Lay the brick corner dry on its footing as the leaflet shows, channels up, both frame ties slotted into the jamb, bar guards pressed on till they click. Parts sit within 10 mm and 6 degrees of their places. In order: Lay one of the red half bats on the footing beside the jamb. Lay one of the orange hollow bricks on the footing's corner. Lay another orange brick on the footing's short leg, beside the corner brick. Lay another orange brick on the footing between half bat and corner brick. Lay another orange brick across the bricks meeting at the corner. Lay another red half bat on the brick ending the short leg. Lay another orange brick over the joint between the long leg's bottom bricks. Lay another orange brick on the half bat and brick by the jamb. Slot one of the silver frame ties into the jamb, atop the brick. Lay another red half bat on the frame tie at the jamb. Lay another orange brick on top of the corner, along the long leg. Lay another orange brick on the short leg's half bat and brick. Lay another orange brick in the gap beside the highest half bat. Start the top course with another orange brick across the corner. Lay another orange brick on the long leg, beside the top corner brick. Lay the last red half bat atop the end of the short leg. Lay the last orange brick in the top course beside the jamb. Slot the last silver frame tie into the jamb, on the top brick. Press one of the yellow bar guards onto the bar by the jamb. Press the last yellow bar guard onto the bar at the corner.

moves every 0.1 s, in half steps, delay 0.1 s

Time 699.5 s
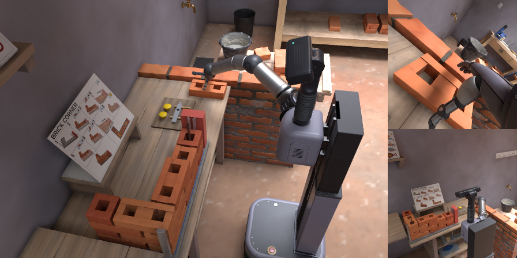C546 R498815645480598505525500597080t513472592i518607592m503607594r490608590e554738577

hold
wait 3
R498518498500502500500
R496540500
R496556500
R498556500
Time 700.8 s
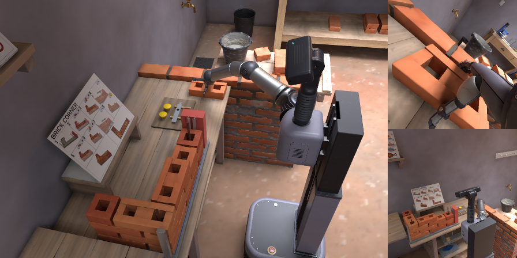C546 R497826645480598505526500597080t513472592i518607592m503607594r490608590e550746577

Rt500504504i500496504m500495504r500495504
hold
Rt500504503i500495504m500495504r500495504
Rt500503501i500499500m500495503r500495504
Rt500502501i500499500m500494504r500495504
Rm500499500r499500500
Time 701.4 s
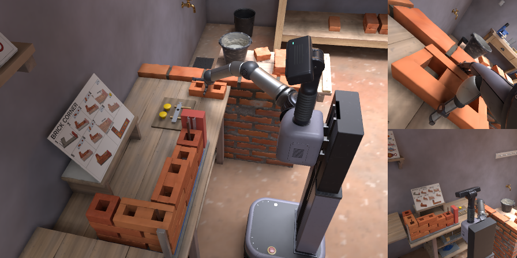C546 R497825646480598505526500597080t513476596i518604595m503602599r490603595e550746577

Rt500502501r500501499
Rt500502502
Rt500503502
Rt500503502
Rt500503501
Rt500502501
hold
hold
hold
Rt500501500
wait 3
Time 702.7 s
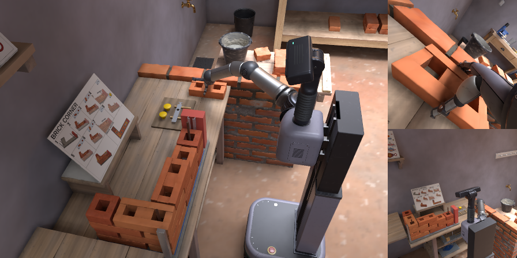C546 R497826646480598505526500597080t513483599i518604595m503602598r490604594e550746577

Rt500499500m500499500r500498501
Rt500503501i499495502m500497501r500497501
Rt501516505i499489505m500493502r500496502
Rt502529506i499483507m500489503r500495502
Rt501529505i499483507m500489503r500495502
Rr500495502
R500496498i500482506m500488503
hold
R500492498500502500500
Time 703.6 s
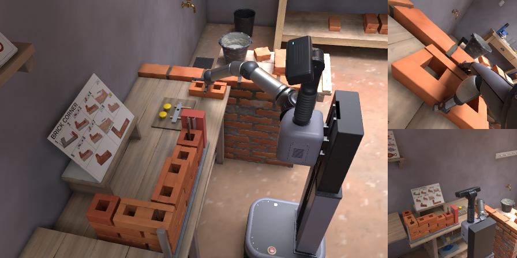C546 R497825646480598505526500597080t513491602i518600596m503600599r490601595e550746577

R500490496
R500486496
R500480496
R502474496
R502458496
R502434496e518466507
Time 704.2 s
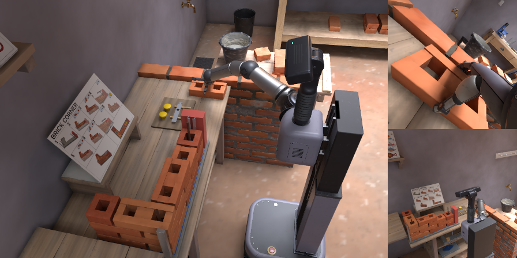C546 R497825646480598505526500597080t513490602i518600597m503599599r490600595e551744577

R498404494502498500500
R489376485502494500500
R474354469502486500500
R453354450500476500500
R432370432500466500500
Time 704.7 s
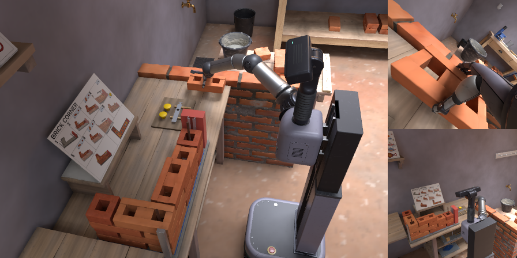C546 R494807644480598505522500597080t513489602i517599597m503599599r490600596e555732576

R415394416500458500500
R409414407500454500500e489476479
R404422401500452500500e483482477
R412426395500452500500t499526504i500485506m501490502r501496502e485482479
R418424388502452500500e487478475
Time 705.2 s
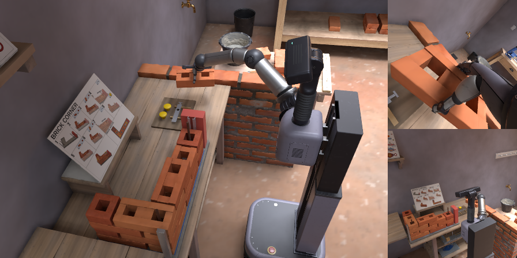C546 R477789627480598498494501600080t513489602i517599597m503599599r490600596e553726570

R429426380502452500500e491472474
R439426373502452500500
R451428368500452502500
R461428364500454502500
R470432361500454500500
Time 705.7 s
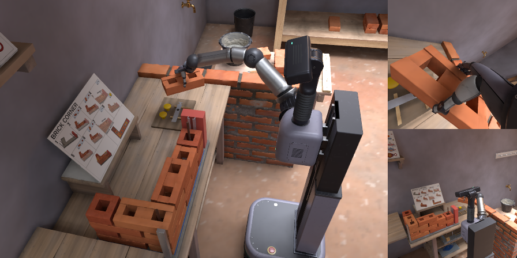C546 R462777604481598492461500592080t512489602i518599597m503599599r490600596e553719565

R478432359500456500500e513464477
R486434357500458500500e515466479
R492436356500458500500
R500438354500460500500
R506440353500460500500
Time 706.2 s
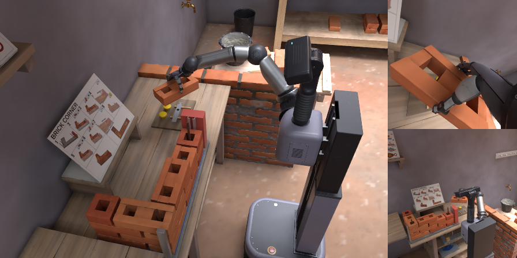C546 R458767576484598486436500577080t512489602i518599597m503599599r490600596e556712560

R514440353500462500500
R520442355500464500500e519470477
R526444354500466500500t501526504i500485505r500495502
R532446356500466500500
R536448356500466500500
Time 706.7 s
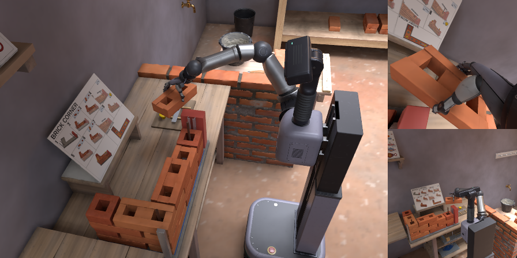C546 R460758547488598483419501558080t512489602i518599597m503599599r490600596e560705554

R538448356500468500500
R538450356500468500500e508478468
R536448356500468502500e504482468
R536452358500468502500e500484466
R536460360502468500500e496486460
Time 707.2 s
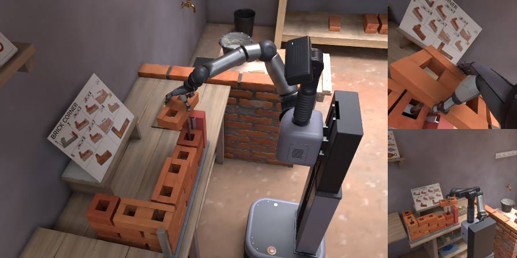C546 R466749519492598480408500538080t513489602i518599597m503599599r490599596e562700548

R534482380502474500500
R524510419500482500500
R514524457
R507520486500496500500
Rt498526504i500486505
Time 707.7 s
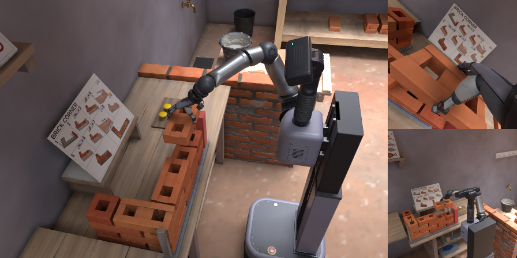C546 R471750500495598480403500525080t513489602i518599597m503598600r490599596e561699543

hold
hold
hold
R504490500
hold
R504502496500500502500
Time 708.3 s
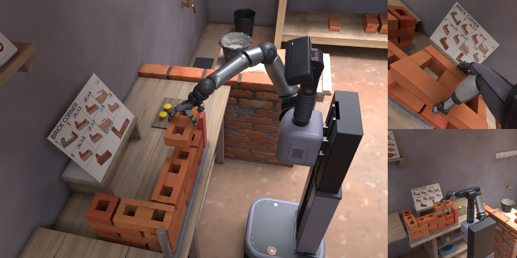C546 R471752500496598480403501524080t512489602i518599597m503599600r490599596e560699543

R504522492502500504500
R503550490502498506500
R504578492e483504483
R504592496e479506481
R504592500e475508477
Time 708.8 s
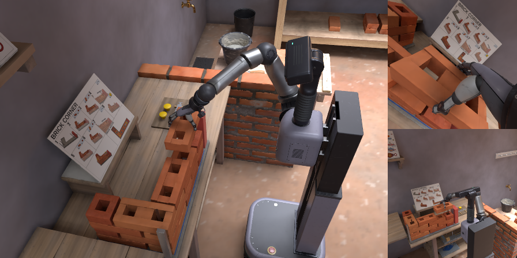C546 R471762499493598480403498523080t512489602i518599597m503599600r490599596e559699540

R506580504e479506475
R506562506
R508544506
R506528506t501526504m501490502
R506514502
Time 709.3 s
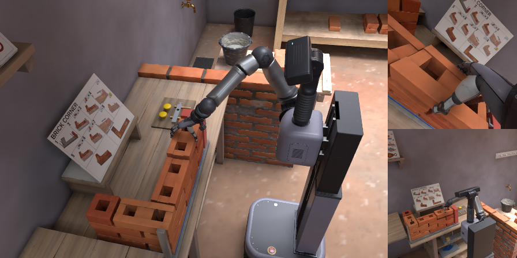C546 R471778499493598480403498523080t512489602i517599597m503599600r490599596e555700536

hold
hold
hold
hold
R504494498e493508516
Re486522543
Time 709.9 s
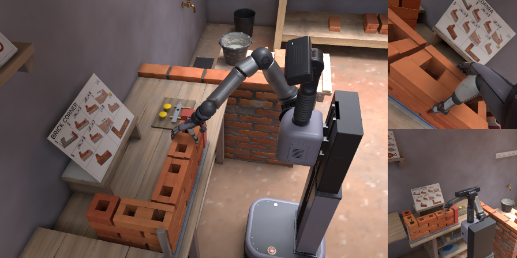C546 R471780500493598480403498523080t512489602i517599597m503599600r490599596e555700535

Re478538567
Re472552582
Re469566592
Ri500487504m500490502e460586608
Re462592604
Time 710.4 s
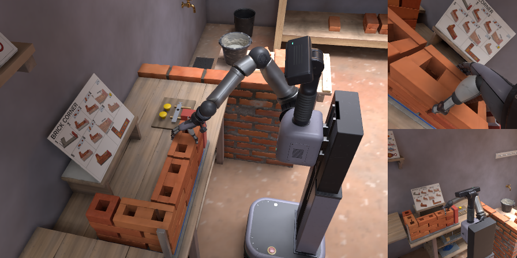C546 R471780499494598481403498523080t512489602i517599597m503599600r489599596e550709548

R500492504
hold
hold
hold
hold
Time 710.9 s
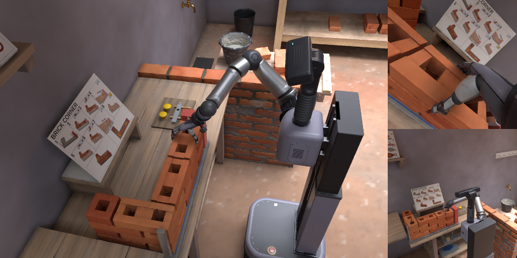C546 R471780500493598480403498523080t513488601i518599597m503598600r490599596e548716555

R502500500t500518504i500492503m500494501r500497501
Rt500504501i500498501m500499500r500499500
Rt500499499i500501499m500501499r500501499
Rt502498499i500502498m500503498r500503498
Rt502497498i500504497m500504497r500504497
Rt499495498i500506496m500506496r500506496
